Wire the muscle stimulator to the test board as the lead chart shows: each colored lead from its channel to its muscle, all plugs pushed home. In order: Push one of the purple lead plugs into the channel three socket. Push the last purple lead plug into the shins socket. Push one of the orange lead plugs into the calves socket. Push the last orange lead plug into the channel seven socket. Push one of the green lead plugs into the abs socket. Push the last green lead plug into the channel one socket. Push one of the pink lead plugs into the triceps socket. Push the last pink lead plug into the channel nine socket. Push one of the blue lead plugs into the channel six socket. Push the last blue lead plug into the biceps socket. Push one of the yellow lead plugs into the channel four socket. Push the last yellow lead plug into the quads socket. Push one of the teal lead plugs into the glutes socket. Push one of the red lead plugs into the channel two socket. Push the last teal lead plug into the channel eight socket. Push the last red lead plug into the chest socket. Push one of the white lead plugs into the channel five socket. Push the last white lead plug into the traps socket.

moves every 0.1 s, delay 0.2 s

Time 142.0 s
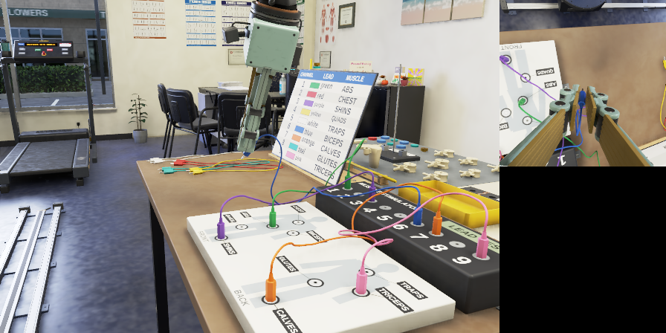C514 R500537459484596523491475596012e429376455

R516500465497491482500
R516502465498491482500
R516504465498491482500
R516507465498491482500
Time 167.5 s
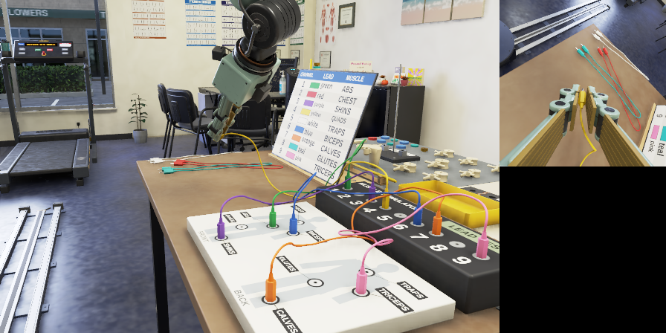C514 R481540505466574559551462577012e437384463

R508497464494487485500
R507498464494487485500
R507498464494487484500
R506498464495487484500
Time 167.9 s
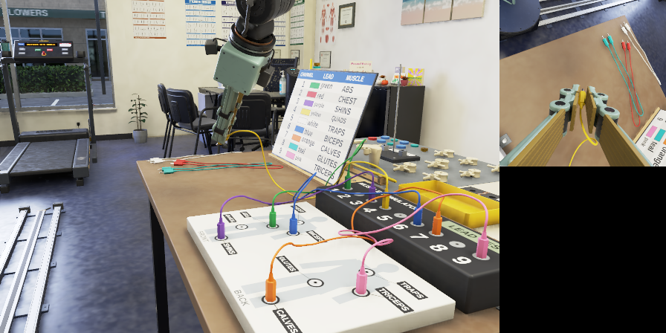C514 R484539491474583549528458587012e431377460

R507498464495487484500
R506499464494487485500
R506499463494487484500
R505499463494487484500
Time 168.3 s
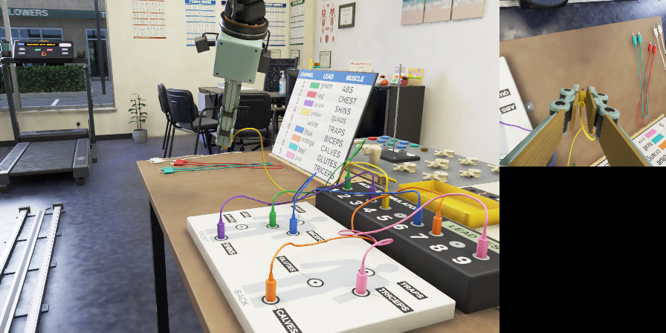C514 R487538476485590540502459591012e424370455

R506499463495487484500
R506500463495488485500
R505501463495488485500
R504502463495488484500
